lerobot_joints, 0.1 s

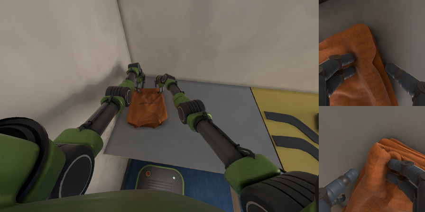R joints -22 54 24 33 -29 145, 778 120 73, 15 21 -96, -77 -59 -25, 46, tips 0 -31 146, 12 34 146, -12 30 146. L joints 5 57 25 13 -56 151, 766 275 63, -21 7 -97, 92 -31 -22, 48, tips 0 31 146, 12 -35 146, -12 -33 146. Torso joints 623. Base. Head 8 56. Camera 107 11 817, 55 8 -83, 14 -99 0
{"right_j1.pos": -22.5, "right_j2.pos": 54.4, "right_j3.pos": 24.2, "right_j4.pos": 32.8, "right_j5.pos": -29.2, "right_j6.pos": 144.7, "right_grip.pos": 36, "right_thumb_x.pos": 0.0, "right_thumb_y.pos": -31.1, "right_thumb_z.pos": 145.6, "right_index_x.pos": 11.5, "right_index_y.pos": 33.8, "right_index_z.pos": 146.1, "right_middle_x.pos": -11.5, "right_middle_y.pos": 29.7, "right_middle_z.pos": 146.4, "left_j1.pos": 5.1, "left_j2.pos": 56.5, "left_j3.pos": 24.5, "left_j4.pos": 12.8, "left_j5.pos": -56.4, "left_j6.pos": 151.3, "left_grip.pos": 38, "left_thumb_x.pos": 0.0, "left_thumb_y.pos": 30.8, "left_thumb_z.pos": 145.5, "left_index_x.pos": 11.5, "left_index_y.pos": -35.4, "left_index_z.pos": 146.5, "left_middle_x.pos": -11.5, "left_middle_y.pos": -32.9, "left_middle_z.pos": 146.4, "t1.pos": 623.3, "forward.pos": 0.0, "left.pos": 0.0, "turn_left.pos": 0.0, "pan.pos": 8.0, "tilt.pos": 56.0}

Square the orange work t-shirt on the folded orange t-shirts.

{"right_j1.pos": -22.6, "right_j2.pos": 54.4, "right_j3.pos": 24.1, "right_j4.pos": 34.2, "right_j5.pos": -28.2, "right_j6.pos": 143.4, "right_grip.pos": 45, "right_thumb_x.pos": 0.0, "right_thumb_y.pos": -36.1, "right_thumb_z.pos": 145.6, "right_index_x.pos": 11.5, "right_index_y.pos": 43.8, "right_index_z.pos": 146.1, "right_middle_x.pos": -11.5, "right_middle_y.pos": 34.7, "right_middle_z.pos": 146.4, "left_j1.pos": 5.0, "left_j2.pos": 56.3, "left_j3.pos": 25.1, "left_j4.pos": 13.4, "left_j5.pos": -55.8, "left_j6.pos": 151.1, "left_grip.pos": 43, "left_thumb_x.pos": 0.0, "left_thumb_y.pos": 36.8, "left_thumb_z.pos": 145.5, "left_index_x.pos": 11.5, "left_index_y.pos": -36.4, "left_index_z.pos": 146.5, "left_middle_x.pos": -11.5, "left_middle_y.pos": -35.9, "left_middle_z.pos": 146.4, "t1.pos": 623.3, "forward.pos": 0.0, "left.pos": 0.0, "turn_left.pos": 0.0, "pan.pos": 8.1, "tilt.pos": 56.0}
